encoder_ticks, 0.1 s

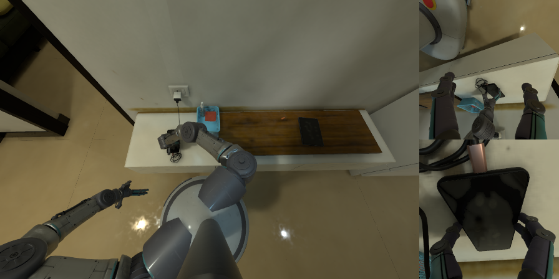R joints 77 6 46 53 -98 -48 16, 427 -127 15, 26 -22 -94, 66 75 1, 69, tips 0 -42 97, 8 41 95, -8 37 96. L joints 122 32 18 116 -39 -12 -141, 310 139 149, 9 -41 -91, 95 30 -4, 83, tips 0 50 96, 8 -50 97, -8 -49 97. Torso joints 25. Camera 22 -43 831, 29 -30 -91, -72 -69 0
2920,2111,2566,2655,927,1505,2231,69,0,-42,97,8,41,95,-8,37,96,3442,2409,2255,3363,1610,1916,445,83,0,50,96,8,-50,97,-8,-49,97,25

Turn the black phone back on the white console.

2913,2105,2569,2637,937,1498,2220,55,0,-31,98,8,28,96,-8,29,97,3441,2409,2255,3362,1610,1915,445,83,0,50,96,8,-49,97,-8,-50,97,25
